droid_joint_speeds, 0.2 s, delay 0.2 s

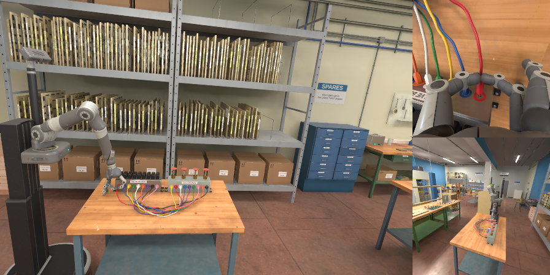R joints 24 56 32 124 78 -36 114, 526 22 53, 24 -8 -97, -97 4 -24, 0, tips 0 -13 159, 30 95 176, 0 9 162, -30 94 176. Torso joints 978. Base. Camera 862 -1673 925, 18 95 -24, 98 -17 8

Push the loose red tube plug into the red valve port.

[0.05, -0.06, -0.01, 0.04, 0.01, 0.05, -0.07, 1.00, 0.000, 0.000, 0.000, 0.000, 0.000, 0.000, 0.000, 0.000, 0.000, 0.000, 0.000, 0.000, 0.000, 0.000, 0.000, 0.00]
